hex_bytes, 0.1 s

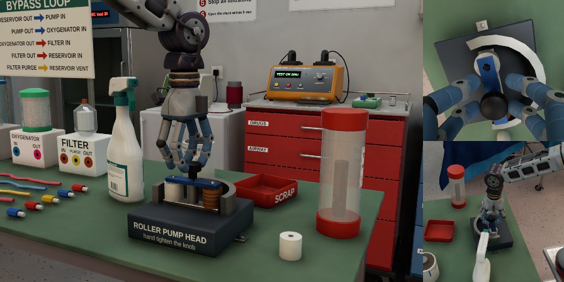R -52 210 814, 0 100 0, 63 0 78, 28, tips 18 -22 147, 18 22 146, -18 24 147, -18 -24 147. Base. Camera 352, 0 20 98, 100 0 0

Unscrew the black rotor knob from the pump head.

7FC7CD7FE80D7F0528C5C8008008008008008008007F4805800800800800800800
